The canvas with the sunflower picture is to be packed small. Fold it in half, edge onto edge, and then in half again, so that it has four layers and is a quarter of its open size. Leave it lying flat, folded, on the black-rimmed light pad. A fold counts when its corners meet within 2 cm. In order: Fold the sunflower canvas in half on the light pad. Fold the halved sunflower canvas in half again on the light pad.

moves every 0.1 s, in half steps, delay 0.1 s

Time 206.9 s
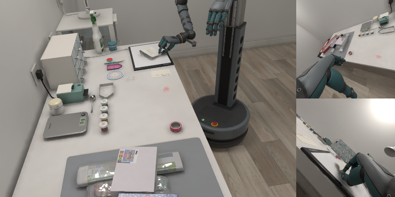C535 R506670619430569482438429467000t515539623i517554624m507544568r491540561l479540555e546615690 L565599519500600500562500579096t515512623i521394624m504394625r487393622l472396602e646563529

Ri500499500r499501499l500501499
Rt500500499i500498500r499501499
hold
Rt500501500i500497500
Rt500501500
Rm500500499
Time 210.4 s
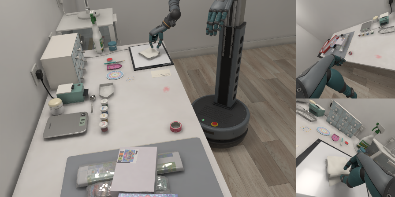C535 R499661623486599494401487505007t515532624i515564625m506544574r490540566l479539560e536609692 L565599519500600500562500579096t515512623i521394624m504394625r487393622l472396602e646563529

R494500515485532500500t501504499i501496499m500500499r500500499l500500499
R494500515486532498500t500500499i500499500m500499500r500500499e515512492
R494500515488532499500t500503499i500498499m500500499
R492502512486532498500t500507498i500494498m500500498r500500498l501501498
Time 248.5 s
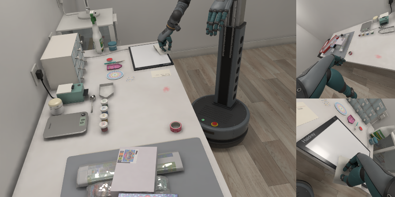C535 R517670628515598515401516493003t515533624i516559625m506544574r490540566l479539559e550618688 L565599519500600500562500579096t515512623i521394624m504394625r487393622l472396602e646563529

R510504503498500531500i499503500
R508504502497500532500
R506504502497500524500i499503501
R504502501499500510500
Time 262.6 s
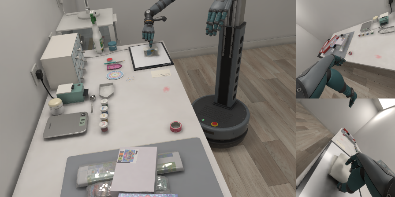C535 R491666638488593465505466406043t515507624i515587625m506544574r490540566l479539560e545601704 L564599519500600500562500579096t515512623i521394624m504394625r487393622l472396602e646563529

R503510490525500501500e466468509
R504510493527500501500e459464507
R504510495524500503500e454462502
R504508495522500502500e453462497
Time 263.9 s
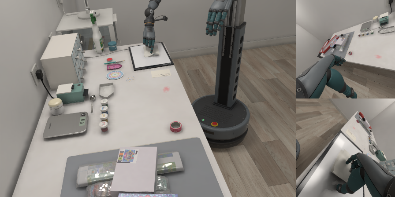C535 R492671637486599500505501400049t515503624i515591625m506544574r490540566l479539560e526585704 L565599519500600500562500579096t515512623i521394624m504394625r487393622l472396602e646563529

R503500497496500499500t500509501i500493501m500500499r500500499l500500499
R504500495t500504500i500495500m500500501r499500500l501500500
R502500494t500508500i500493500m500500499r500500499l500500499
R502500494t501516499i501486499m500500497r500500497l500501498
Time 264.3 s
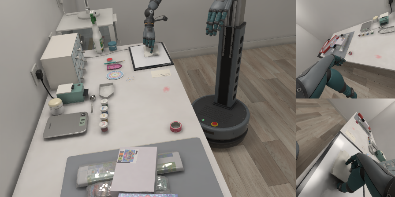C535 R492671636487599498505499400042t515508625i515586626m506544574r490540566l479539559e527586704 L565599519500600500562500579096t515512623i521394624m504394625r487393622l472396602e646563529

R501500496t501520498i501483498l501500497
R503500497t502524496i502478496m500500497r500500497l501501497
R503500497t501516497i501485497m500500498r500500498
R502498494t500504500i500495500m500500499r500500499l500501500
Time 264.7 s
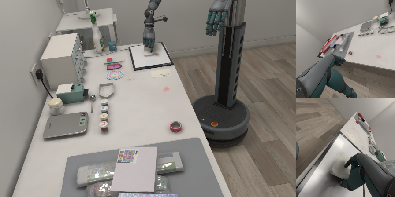C535 R492671635487599498505499400016t516526623i516570624m506544571r490540563l479539556e526586703 L564599519500600500562500579096t515512623i521394624m504394625r487393622l472396602e646563529

Rt499491502i499507502m500500502r500500502l500500502
R502496501490500499500t499484502i499513502m500499504r500499503l500499504
R503494505480500498500t499490502i499508502
R504494509473500499500t500492501i500508501m500500502r500500502
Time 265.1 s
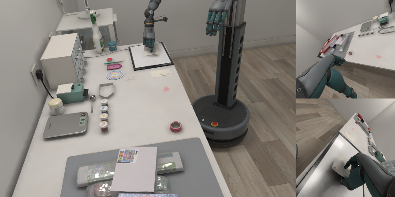C535 R492670634487599495505496400019t515523624i515572625m506543572r490540564l479540558e527588704 L564599519500600500562500579096t515512623i521394624m504394625r487393622l472396602e646563529

R501494511469500500500t500499500i500499500m500501501
R501494513469500500500
R503496513469500500500t500503500i500495499
R501498513469500500500t500506499i500495499
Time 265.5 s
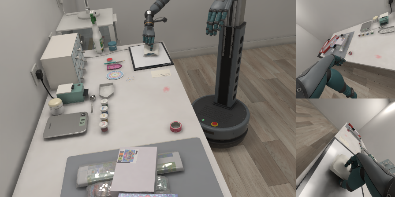C535 R492669635488596473505474404026t515518624i515576626m506544574r490540565l479539560e540598704 L565599519500600500562500579096t515512623i521394624m504394625r487393622l472396602e646563529

R501500513473500499500t501516497i501486497m500500498r500501498l500500498
R501500511478500498500t502525494i503477494m500500497r500500497
R501500511480500498500t502522494i503479494m500500497l501500497
R501500511484500500500t502519494i502482494m500500497r500500497
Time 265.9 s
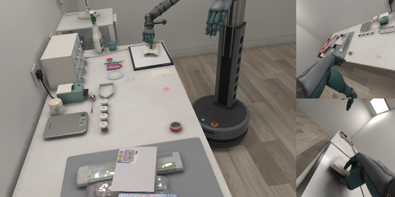C535 R492668637489588454505454411004t516533622i516562623m506544572r490541564l479539558e546606700 L564599519500600500562500579096t515512623i521394624m504394625r487393622l472396602e646563529

R502500509487500501500t501513496i501488496m500500497r500500497l501501497
R502502507492500500500t502514495i502487495m500500497
R502504507494500500500t502515494i503485494m500500497r500500497l500500498
Rt502515494i503485494m500500497l500500498
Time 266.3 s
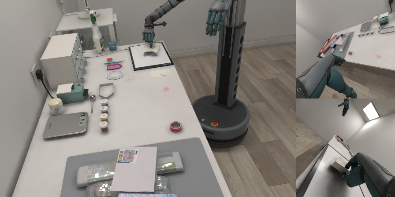C535 R492668639489583445504445417000t516541621i517556622m506544568r490540560l479540555e546609698 L564599519500600500562500579096t515512623i521394624m504394625r487393622l472396602e646563529

R501502504t501512496i501487496m500500497r500501497l500500498
Rt500509497i500490496m500500497l500501498
Rt500506499i500493498l500501498
Rt501503500i501496499m500501498r499501499
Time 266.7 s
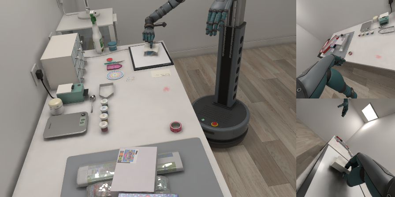C535 R491669639489582444504444417000t515541621i516555623m506544565r491541557l479540553e546610697 L564599519500600500562500579096t515512623i521394624m504394625r487393622l472396602e646563529

Rt500500501i500499500l500501499
Rt500499501i500500501m500501500r499502500
Rt500498501i499501501m500500502r500501501l500500501
Rm500499503r500500502l501499502
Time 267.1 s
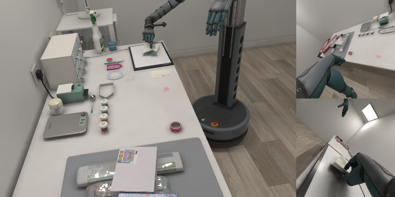C535 R491669639489582444504444417000t515540623i516556624m506545563r490542557l478542551e546610697 L564599519500600500562500579096t515512623i521394624m504394625r487393622l472396602e646563529

R504498499m500499504r500499503l501499503
Rt500499500i500501500m500499504r500499504l501499503
R502498501m500500504l500499503
Rm500500504r500499503l500499503
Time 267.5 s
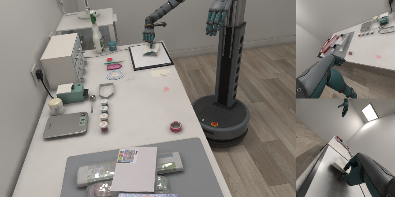C535 R492669639489582444505444417000t515538623i516558625m506543567r490541560l479540554e546610697 L564599519500600500562500579096t515512623i521394624m504394625r487393622l472396602e646563529

Rt500499501i500501501
Rm500500502r500499502
Rm500500502l501500501
Rr500500501
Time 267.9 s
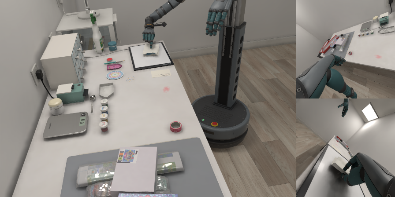C535 R492669639489582444504444417000t515536624i516559625m506543571r490540563l478539557e546610697 L564599519500600500562500579096t515512623i521394624m504394625r487393622l472396602e646563529

Rt500501500i500499500r500500501l500500501
hold
hold
Rt500505499i500495499
Rt501509497i501491497m500500498r500501498l501500498
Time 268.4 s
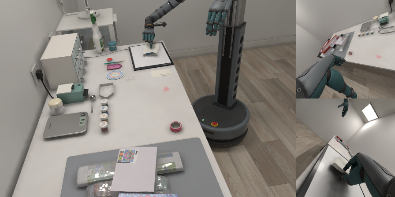C535 R491669639489582444504444417000t515537624i516559626m506543572r490540564l478539558e546610697 L564599519500600500562500579096t515512623i521394624m504394625r487393622l472396602e646563529

Rt501512496i502489496m500500497r500500497
Rm500500497r500500497l501501497
R502494501m500500497r500500497
R502484499i501491497m500500497r500500497l500501498
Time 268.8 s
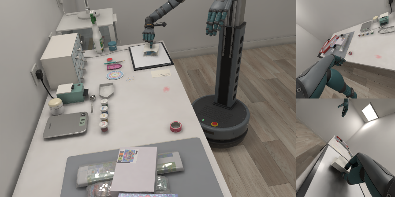C535 R491669639489582444504444417000t515541623i517556625m506543570r490540562l479539556e546610697 L564599519500600500562500579096t515512623i521394624m504394625r487393622l472396602e646563529

R502472499502500501500m500500497l500500498
R501460496506500500500m500500497r500501497l500500498e501472527
R500452494513500499500m500500497l500501498e496458536
R501444490520500502500m500500497l500501498
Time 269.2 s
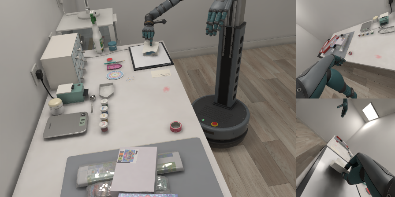C535 R491663639489583446504446416000t515541623i516555625m507544566r490541559l479540553e547606701 L564599519500600500562500579096t515512623i521394624m504394625r487393622l472396602e646563529

R500438485527500501500m500501498r500501498
R501438482533500501500l500501499e472432534
R502444480535500501500m500501499r499501499e464434523
R502450480535500501500r499501499e457438513
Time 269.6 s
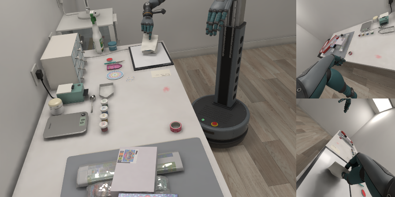C535 R491651636489593464505465407000t515541623i516556625m507544563r490542556l478541551e543592709 L564599519500600500562500579096t515512623i521394624m504394625r487393622l472396602e646563529

R502460480535500501500e452448501
R502472480535500501500e448458492
R500482484535500501500e447470483
R501490488535502501500e448478477
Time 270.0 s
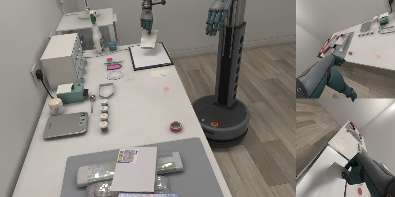C535 R491642633487599491506491401000t515541623i516556625m507545563r490543556l478542551e533580710 L564599519500600500562500579096t515512623i521394624m504394625r487393622l472396602e646563529

R500494492527502501500e458486478
hold
R501498502504500501500
hold
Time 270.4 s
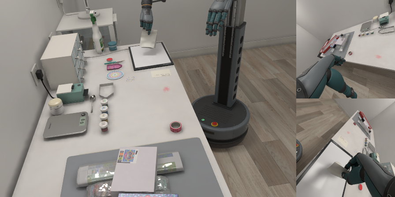C535 R490641631486599509506510401000t515541623i516556625m507545563r490543556l478542551e525577706 L564599519500600500562500579096t515512623i521394624m504394625r487393622l472396602e646563529

hold
hold
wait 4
R505500497515500500500e474492482
R504502495531500500500
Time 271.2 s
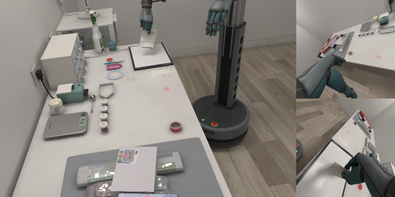C535 R490641632486598510506511401000t515541623i516556625m507545563r490543556l478542551e525577706 L564599519500600500562500579096t515512623i521394624m504394625r487393622l472396602e646563529

R501502496537500502500e440470456
R503502497537500502500
R502502499535500501500
R504502501535500501500
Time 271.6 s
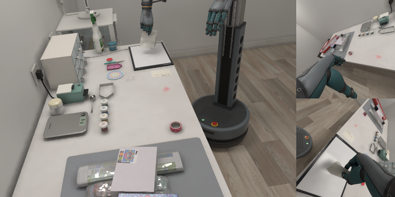C535 R490641631485593535505536407000t515541623i516556625m507545563r490543556l478542551e513570697 L564599519500600500562500579096t515512623i521394624m504394625r487393622l472396602e646563529

R501504502535502501500e440404402
R501506502537500502500
R500504500536500504500
R505508497535500501500e475460389
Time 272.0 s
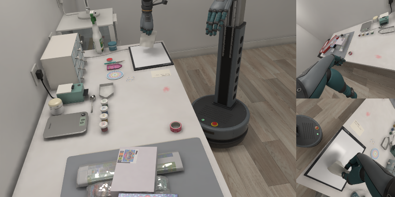C535 R490642633483579559504561420000t515541623i516556625m507545563r490543556l478542551e501552677 L564599519500600500562500579096t515512623i521394624m504394625r487393622l472396602e646563529

R502508499535500501500e484472386
R502508499535500501500e492486396
R503508497533498501500e498500402
R502508499529498500500e511490393
